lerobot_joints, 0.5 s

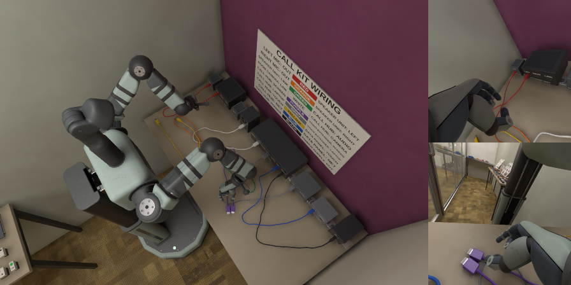R joints 104 -11 -29 90 -51 -56 -109, 339 -264 73, -27 -41 -87, -79 61 -3, 19, tips 12 17 104, 12 62 105, 5 36 62, -9 34 55. L joints 131 4 39 116 69 -2 80, 482 189 204, 20 -7 -98, -34 -94 0, 10, tips 14 -23 91, 15 -55 92, 6 -37 62, -9 -34 55. Torso joints 807. Base. Camera 210 -557 1411, 17 39 -91, 82 -56 -9
{"right_j1.pos": 104.4, "right_j2.pos": -11.3, "right_j3.pos": -29.0, "right_j4.pos": 89.9, "right_j5.pos": -50.6, "right_j6.pos": -55.8, "right_j7.pos": -109.0, "right_grip.pos": 24, "right_thumb_x.pos": 12.5, "right_thumb_y.pos": 17.1, "right_thumb_z.pos": 104.1, "right_index_x.pos": 12.4, "right_index_y.pos": 62.1, "right_index_z.pos": 105.1, "right_middle_x.pos": 5.3, "right_middle_y.pos": 36.1, "right_middle_z.pos": 61.8, "right_ring_x.pos": -8.6, "right_ring_y.pos": 33.6, "right_ring_z.pos": 55.4, "left_j1.pos": 130.6, "left_j2.pos": 4.4, "left_j3.pos": 39.4, "left_j4.pos": 116.1, "left_j5.pos": 68.9, "left_j6.pos": -2.0, "left_j7.pos": 79.9, "left_grip.pos": 13, "left_thumb_x.pos": 14.1, "left_thumb_y.pos": -23.3, "left_thumb_z.pos": 90.6, "left_index_x.pos": 14.7, "left_index_y.pos": -55.4, "left_index_z.pos": 91.9, "left_middle_x.pos": 5.5, "left_middle_y.pos": -36.9, "left_middle_z.pos": 62.2, "left_ring_x.pos": -8.8, "left_ring_y.pos": -34.3, "left_ring_z.pos": 54.9, "t1.pos": 806.6, "forward.pos": 0.0, "left.pos": 0.0, "turn_left.pos": 0.0}

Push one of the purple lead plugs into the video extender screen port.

{"right_j1.pos": 102.5, "right_j2.pos": -16.8, "right_j3.pos": -30.9, "right_j4.pos": 90.5, "right_j5.pos": -50.1, "right_j6.pos": -55.0, "right_j7.pos": -114.1, "right_grip.pos": 25, "right_thumb_x.pos": 12.2, "right_thumb_y.pos": 16.6, "right_thumb_z.pos": 103.7, "right_index_x.pos": 12.4, "right_index_y.pos": 62.1, "right_index_z.pos": 105.1, "right_middle_x.pos": 5.3, "right_middle_y.pos": 36.4, "right_middle_z.pos": 61.7, "right_ring_x.pos": -8.8, "right_ring_y.pos": 33.8, "right_ring_z.pos": 55.0, "left_j1.pos": 130.6, "left_j2.pos": 4.5, "left_j3.pos": 39.4, "left_j4.pos": 116.1, "left_j5.pos": 68.9, "left_j6.pos": -2.0, "left_j7.pos": 79.9, "left_grip.pos": 13, "left_thumb_x.pos": 14.2, "left_thumb_y.pos": -23.4, "left_thumb_z.pos": 90.6, "left_index_x.pos": 14.7, "left_index_y.pos": -55.3, "left_index_z.pos": 92.0, "left_middle_x.pos": 5.5, "left_middle_y.pos": -37.0, "left_middle_z.pos": 61.4, "left_ring_x.pos": -8.8, "left_ring_y.pos": -34.3, "left_ring_z.pos": 55.0, "t1.pos": 806.6, "forward.pos": 0.0, "left.pos": 0.1, "turn_left.pos": 0.0}
